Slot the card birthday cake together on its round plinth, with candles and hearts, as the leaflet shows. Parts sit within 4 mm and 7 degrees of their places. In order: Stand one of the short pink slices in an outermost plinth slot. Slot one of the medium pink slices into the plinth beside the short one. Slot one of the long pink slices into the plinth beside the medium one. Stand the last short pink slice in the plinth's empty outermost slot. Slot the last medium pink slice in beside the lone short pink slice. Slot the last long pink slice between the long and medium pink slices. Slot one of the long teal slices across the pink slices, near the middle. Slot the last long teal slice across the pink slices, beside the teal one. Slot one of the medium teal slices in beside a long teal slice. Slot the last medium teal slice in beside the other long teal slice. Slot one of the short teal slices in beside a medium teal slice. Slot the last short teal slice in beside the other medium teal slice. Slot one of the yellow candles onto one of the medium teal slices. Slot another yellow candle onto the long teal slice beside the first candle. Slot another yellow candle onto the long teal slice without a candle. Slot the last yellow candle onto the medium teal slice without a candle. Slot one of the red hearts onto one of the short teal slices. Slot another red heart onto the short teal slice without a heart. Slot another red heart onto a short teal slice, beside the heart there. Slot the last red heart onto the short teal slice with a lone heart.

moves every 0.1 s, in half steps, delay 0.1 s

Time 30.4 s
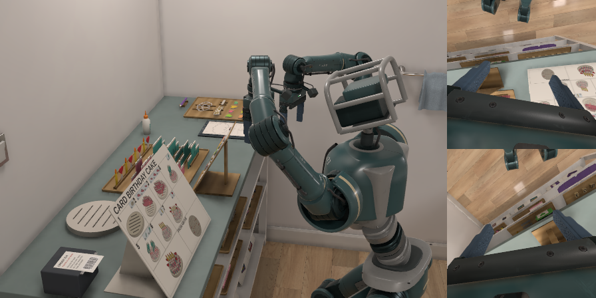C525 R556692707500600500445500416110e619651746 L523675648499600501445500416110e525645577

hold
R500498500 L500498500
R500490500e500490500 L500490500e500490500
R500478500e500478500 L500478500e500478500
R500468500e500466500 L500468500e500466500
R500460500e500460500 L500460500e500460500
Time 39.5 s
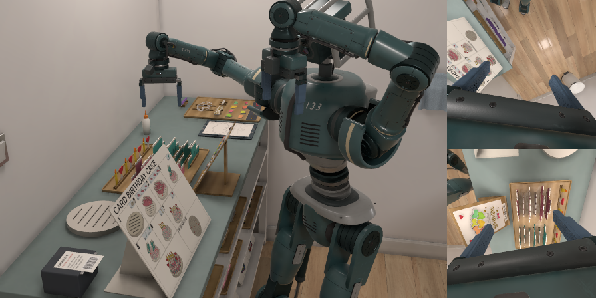C525 R444672708501600493400502507110e498649754 L532621567499600500555500417110e598591541

R506498532508516500500
R501500514504508501500
R500502503
hold
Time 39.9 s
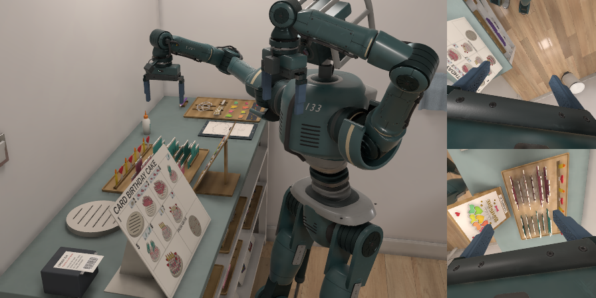C525 R446672716500600500403500522110e502647756 L532621567499600500555501417110e598591541

hold
R501520499500498500460e510492504
R503544500500498500460e520486507
R501568501500500500460e529482510
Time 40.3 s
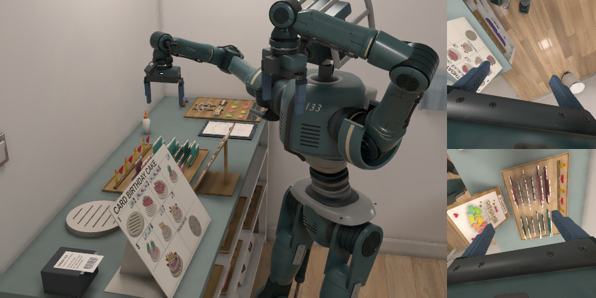C525 R446675715500600500402500522102e503647756 L532621567499600500555500417110e598591541

R501582501500500500460e523488507
R503588500500500500460
R503590500500500500460
R503592503500500500460
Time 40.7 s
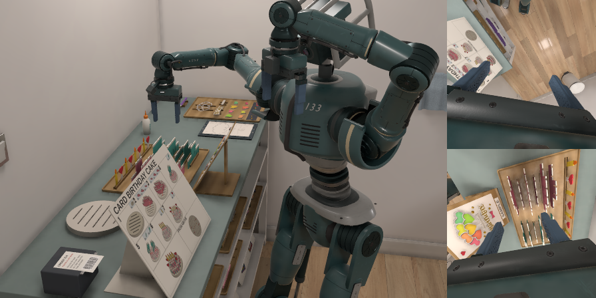C525 R446693716500600500402500522066e508644758 L532621567499600500555500417110e598591541

R503590500500498500460
R503590500500498500461
R503590500
R503582503
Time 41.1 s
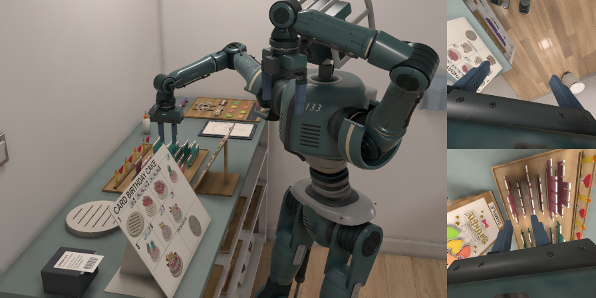C525 R447713716501600501402501521030e508643758 L532621567499600500555500417110e598591541

R501570501
R500548500
R500528500
R500516500
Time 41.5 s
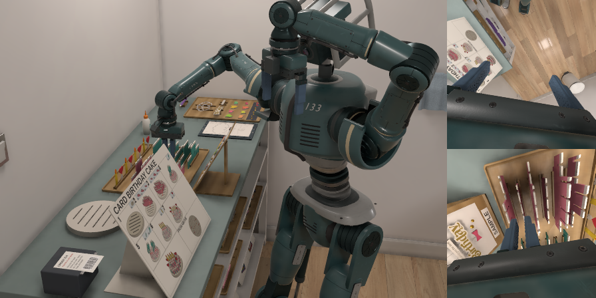C525 R447726716501600500402501521013e504644756 L532621567499600500555500417110e598591541

R500510500
R500506500
hold
hold
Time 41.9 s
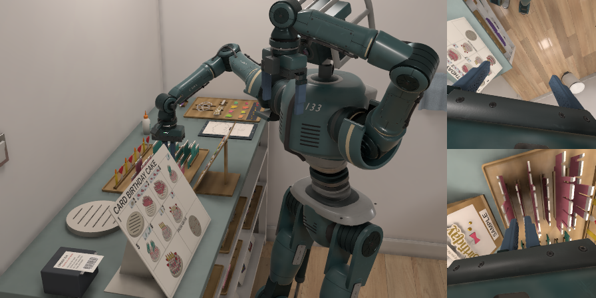C525 R447728716501600500402501521013e503644756 L532621567499600500555501417110e598591541

hold
R499510499499502501500
R499524499
R499542499
R500554500
